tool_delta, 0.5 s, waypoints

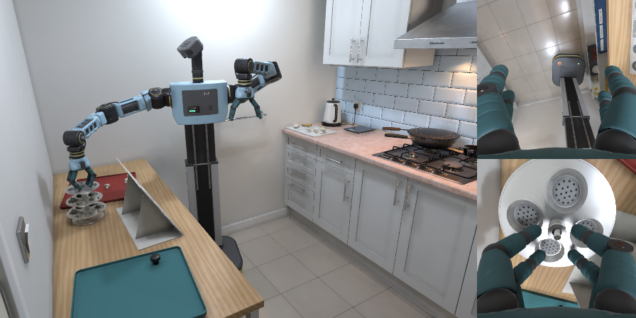R -722 579 1351, 0 100 -1, 68 0 73, 34, tips 18 -25 131, 19 25 131, -19 23 130, -19 -23 130. L 23 302 1454, 0 100 0, -98 0 -21, 112, tips 19 66 131, 19 -66 131, -19 -66 131, -19 66 131. Base. Camera 760, -1 33 94, 100 3 0

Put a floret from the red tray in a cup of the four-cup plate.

R509517473500500503499t500499500i500500500m500502501r500498501 L500500500 B500500500
